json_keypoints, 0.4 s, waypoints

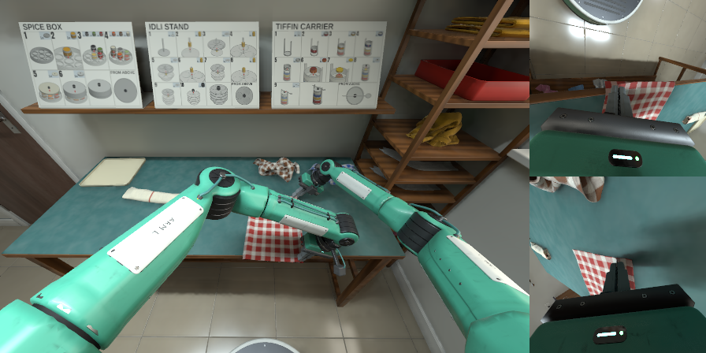R 735 -147 808, 3 61 -79, -2 -79 -61, 2. L 442 -134 806, 2 45 -90, 2 89 45, 2. Base. Head 0 42. Camera 140 -2 1467, 74 0 -67, 0 -100 0
{"right": {"points": [731.0, -220.3, 902.4, 735.1, -138.0, 814.5, 734.6, -155.3, 801.0]}, "left": {"points": [439.3, -187.3, 913.1, 441.9, -124.1, 810.5, 441.4, -143.7, 800.8]}, "base": [0.0, 0.0, 0.000], "head": [0.000, 0.733]}

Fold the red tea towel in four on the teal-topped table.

{"right": {"points": [730.7, -219.5, 903.2, 735.1, -132.6, 818.6, 734.5, -161.2, 796.9]}, "left": {"points": [439.7, -186.4, 913.6, 442.0, -116.1, 814.3, 441.3, -151.9, 796.9]}, "base": [-0.2, 0.0, 0.000]}
